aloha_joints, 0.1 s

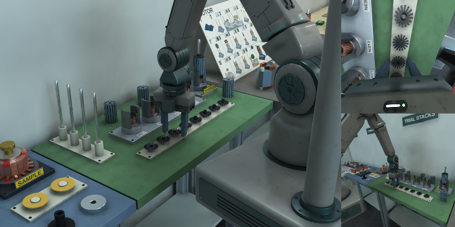R joints 4 38 6 123 -12 19 80, 476 10 805, 0 0 -100, -92 -39 0, 50. Torso joints 521. Camera -407 765 1407, 69 -58 -43, -65 -76 -1
[0.067, 0.667, 0.109, 2.141, -0.217, 0.340, 1.390, 0.45, 0.521]

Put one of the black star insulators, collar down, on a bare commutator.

[0.067, 0.668, 0.109, 2.141, -0.217, 0.340, 1.390, 0.30, 0.521]
